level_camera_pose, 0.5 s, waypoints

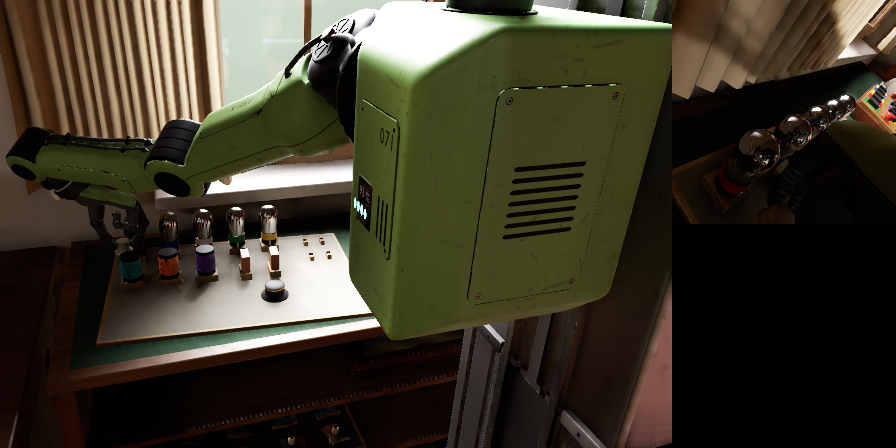R -384 492 947, 6 100 0, 80 -5 60, 17, tips 15 31 124, 24 63 126, 6 64 125, -10 43 56. Base. Camera 569, 1 43 91, 100 -3 0
R404623487506600500580495560017t500500500i500500500m500500500r500500500 B500500500

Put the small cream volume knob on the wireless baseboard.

R398617482505600506543492590002t502514496i498491497m501494498
